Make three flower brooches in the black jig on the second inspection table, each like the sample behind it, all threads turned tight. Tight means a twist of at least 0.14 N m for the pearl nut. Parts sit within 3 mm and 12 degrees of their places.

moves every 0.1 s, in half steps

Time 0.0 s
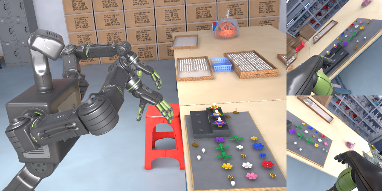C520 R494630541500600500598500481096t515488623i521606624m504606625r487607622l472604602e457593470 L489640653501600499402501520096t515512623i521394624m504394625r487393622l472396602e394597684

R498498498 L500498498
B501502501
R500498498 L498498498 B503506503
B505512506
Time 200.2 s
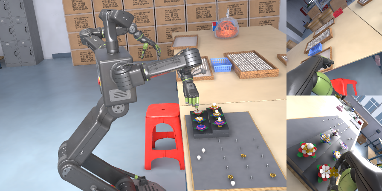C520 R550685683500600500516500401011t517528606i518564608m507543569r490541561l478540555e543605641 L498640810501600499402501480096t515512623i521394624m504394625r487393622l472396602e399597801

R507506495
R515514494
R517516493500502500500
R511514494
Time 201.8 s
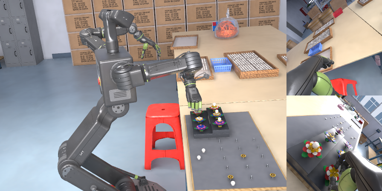C520 R553691683500600500515500401011t517527606i517565608m507543569r490541561l478540555e544610641 L498640810501600499402501480096t515512623i521394624m504394625r487393622l472396602e399597801

Rt500495502i500504500
Rt499494501i499507500m500500501r500500501l500500501
Rt499496500m500500503r500500502l500500502
Rt500499499m500500504
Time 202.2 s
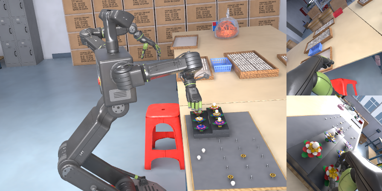C520 R553691683500600500515500401020t516522607i517571608m507543571r490541562l478540556e544610641 L498640810501600499402501480096t515512623i521394624m504394625r487393622l472396602e399597801

Rm500500504r500500502l500500502
Rr500500502
Rr500500502
Ri500499500r500500502l501500501
hold
Rr500499501l501499501
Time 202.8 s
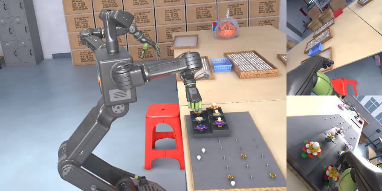C520 R553691683500600500515500401020t517522607i517571608m507543574r490541566l479540559e544610641 L498640810501600499402501480096t515512623i521394624m504394625r487393622l472396602e399597801

R500490498
R500476498
R500458498
R498442498
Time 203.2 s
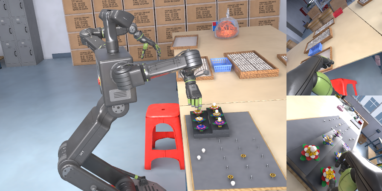C520 R553685683500600500515500401020t517522607i517571608m507543574r490540566l479539559e543607640 L498640810501600499402501480096t515512623i521394624m504394625r487393622l472396602e399597801

R498434498
R500432498
R500448498
R500474498
